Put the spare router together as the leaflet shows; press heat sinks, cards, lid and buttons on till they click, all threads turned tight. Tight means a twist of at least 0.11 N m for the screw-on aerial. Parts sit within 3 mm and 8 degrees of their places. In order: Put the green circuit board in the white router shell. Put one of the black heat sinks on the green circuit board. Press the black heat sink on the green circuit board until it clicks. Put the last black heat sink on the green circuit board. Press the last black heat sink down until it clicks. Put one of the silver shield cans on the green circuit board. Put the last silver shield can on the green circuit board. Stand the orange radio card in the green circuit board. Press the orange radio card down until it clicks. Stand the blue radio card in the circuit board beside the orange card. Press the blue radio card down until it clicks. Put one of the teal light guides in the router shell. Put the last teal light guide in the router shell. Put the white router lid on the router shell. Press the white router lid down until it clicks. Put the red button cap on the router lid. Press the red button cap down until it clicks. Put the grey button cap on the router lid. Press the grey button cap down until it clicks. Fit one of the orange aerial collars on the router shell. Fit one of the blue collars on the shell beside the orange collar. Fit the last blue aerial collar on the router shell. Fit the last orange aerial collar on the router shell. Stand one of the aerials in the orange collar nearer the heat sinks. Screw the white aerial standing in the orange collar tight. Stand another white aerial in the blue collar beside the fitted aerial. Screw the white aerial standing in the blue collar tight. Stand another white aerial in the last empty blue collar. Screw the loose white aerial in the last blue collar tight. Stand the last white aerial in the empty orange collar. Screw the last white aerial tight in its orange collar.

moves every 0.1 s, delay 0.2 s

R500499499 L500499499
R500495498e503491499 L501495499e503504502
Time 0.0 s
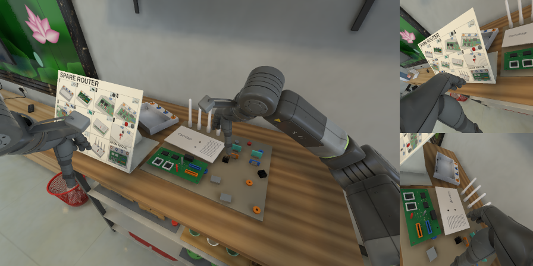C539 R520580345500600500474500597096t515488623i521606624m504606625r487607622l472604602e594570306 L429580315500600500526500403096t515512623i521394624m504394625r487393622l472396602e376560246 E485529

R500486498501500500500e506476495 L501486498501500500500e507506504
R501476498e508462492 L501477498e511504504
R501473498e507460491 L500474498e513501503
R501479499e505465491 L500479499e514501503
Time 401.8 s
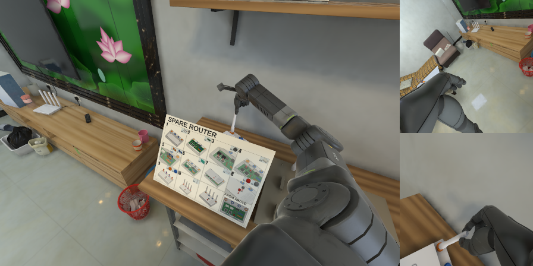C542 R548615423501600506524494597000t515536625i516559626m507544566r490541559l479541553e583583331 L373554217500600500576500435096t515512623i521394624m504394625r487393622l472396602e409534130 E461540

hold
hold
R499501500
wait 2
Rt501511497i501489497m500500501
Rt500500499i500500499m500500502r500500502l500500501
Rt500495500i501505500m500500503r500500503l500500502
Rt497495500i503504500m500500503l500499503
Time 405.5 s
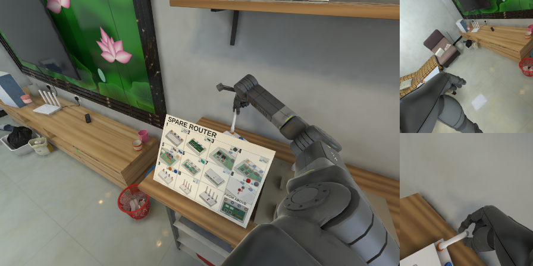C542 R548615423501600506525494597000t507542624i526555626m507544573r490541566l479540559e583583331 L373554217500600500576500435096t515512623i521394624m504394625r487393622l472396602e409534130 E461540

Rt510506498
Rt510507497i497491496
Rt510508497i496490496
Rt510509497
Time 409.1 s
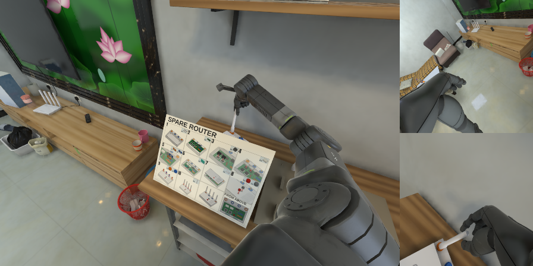C542 R548615423501600506525494597001t504535625i526559627m507544573r490541566l479540559e583583331 L373554217500600500576500435096t515512623i521394624m504394625r487393622l472396602e409534130 E461540

Rt510511498i494488497
Rt509505499i495491497
Ri496492497
Rt510506498
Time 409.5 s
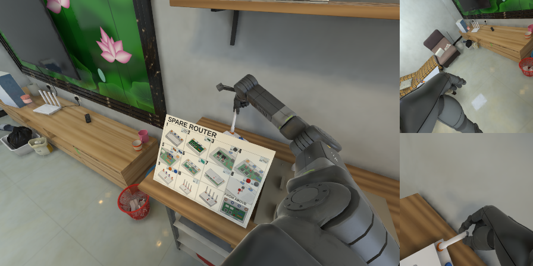C542 R548615423501600506525494597000t507542625i524555627m507544573r490541566l479540559e583583331 L373554217500600500576500435096t515512623i521394624m504394625r487393622l472396602e409534130 E461540

Rt510508497i497491496
Ri497490496
Rt510510496i497489495
Ri497488496
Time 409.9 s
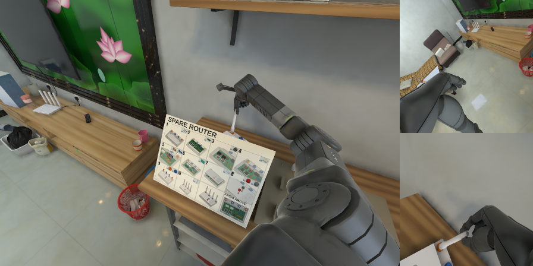C542 R548615423501600506525494597000t510539624i521557626m507544573r490541566l479540559e583583331 L373554217500600500576500435096t515512623i521394624m504394625r487393622l472396602e409534130 E461540

hold
Rt508512496
Rt504497500i500503500
Rt503494500i499506500
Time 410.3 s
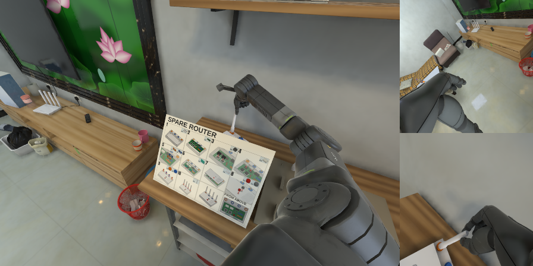C542 R548615423501600506525494597000t514538624i516558626m507544573r490541566l479540559e583583331 L373554217500600500576500435096t515512623i521394624m504394625r487393622l472396602e409534130 E461540

Rt501494500
Rt496497500i504503500
Rt490501500i509499500
Rt487505500i511495500
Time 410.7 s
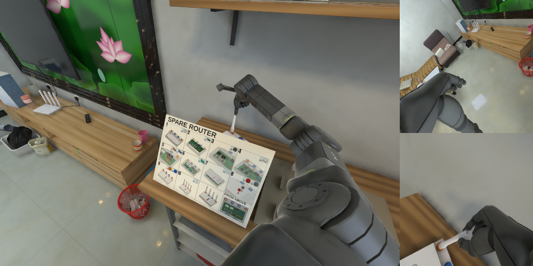C542 R548615423501600506525494597006t516532625i515563626m507544573r490541566l479540559e583583331 L373554217500600500576500435096t515512623i521394624m504394625r487393622l472396602e409534130 E461540

R500500500t491507500i508494500
Rt499508500i502492499
Rt507511499i497490497
Rt510512498i494487496
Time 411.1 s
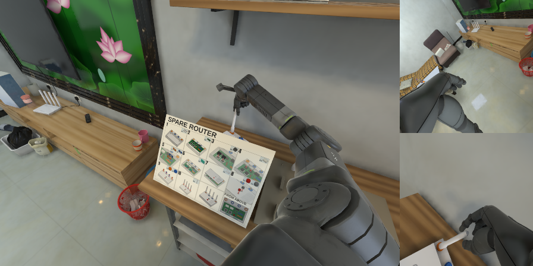C542 R548616423501600506525494597000t504538625i527557626m507544573r490541566l479540559e583583331 L373554217500600500576500435096t515512623i521394624m504394625r487393622l472396602e409534130 E461540

Rt510506499i495491497
hold
Rt509505498i496491496
Rt509507497
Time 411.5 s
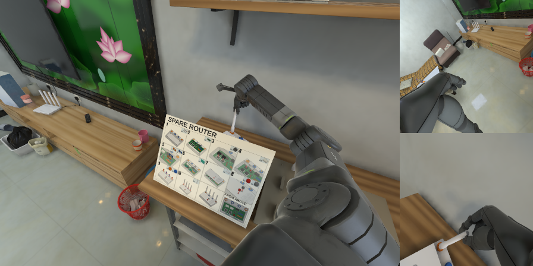C542 R548615423501600506525494597000t508541625i524556626m507544573r490541566l479540559e583583330 L373554217500600500576500435096t515512623i521394624m504394625r487393622l472396602e409534130 E461540

Rt510508497i496490496
Rt509509497i496489496
Rt510510496
hold
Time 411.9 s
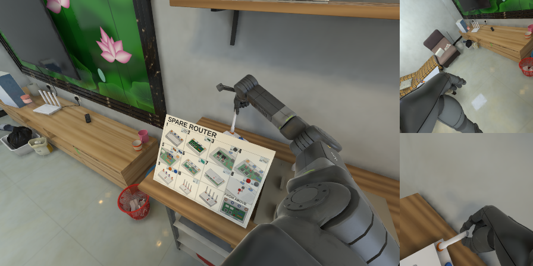C542 R548616423501600506525494597000t510539624i520557626m507544573r490541566l479540559e583583330 L373554217500600500576500435096t515512623i521394624m504394625r487393622l472396602e409534130 E461540

Rt507512496
Rt503498500i498501500
Rt503495500i498504500
Rt503494500i499505500
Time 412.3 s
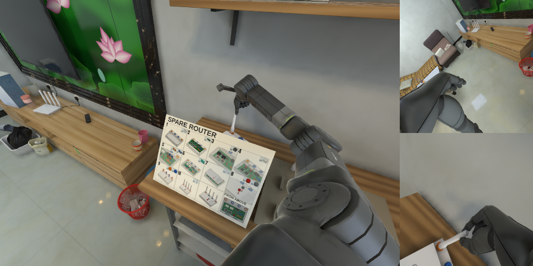C542 R548616423501600506525494597000t514537625i516558626m507544573r490541566l479540559e583583330 L373554217500600500576500435096t515512623i521394624m504394625r487393622l472396602e409534130 E461540

Rt498496500i502504500
Rt492499500i507501500
Rt488504500i511497500
Rt489506500i510494500
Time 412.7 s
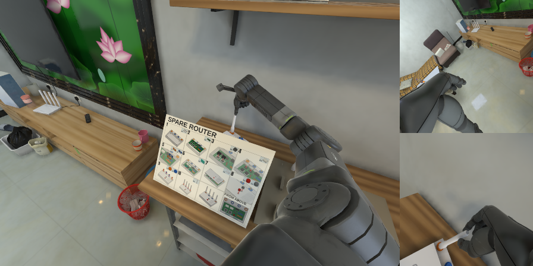C542 R548615423501600506525494597007t515532625i517563626m507544573r490541566l479540559e583583331 L373554217500600500576500435096t515512623i521394624m504394625r487393622l472396602e409534130 E461540

Rt495508500i504493499
Rt504510499i498491498
Rt509512498i494488496
Rt511507499i494490497
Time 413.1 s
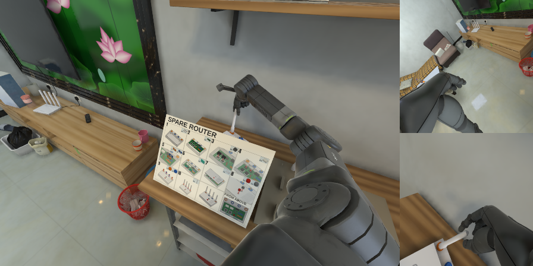C542 R548615423501600506525494597000t505540625i527556626m507544573r490541566l479540559e583583330 L373554217500600500576500435096t515512623i521394624m504394625r487393622l472396602e409534130 E461540

Ri496491497
Rt510505499i497491497
Rt509506498
Rt509507497i496490496
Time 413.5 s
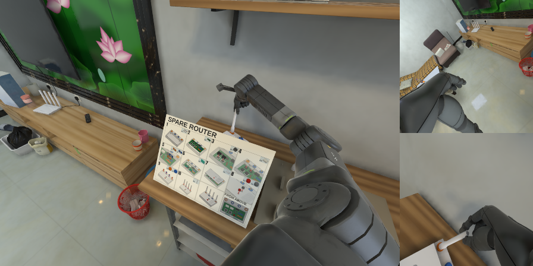C542 R548615423501600506525494597000t508541625i523556626m507544573r490541566l479540559e583583330 L373554217500600500576500435096t515512623i521394624m504394625r487393622l472396602e409534130 E461540

Rt510508496
Ri496489495
Rt509510496
Rt508511496i499488496
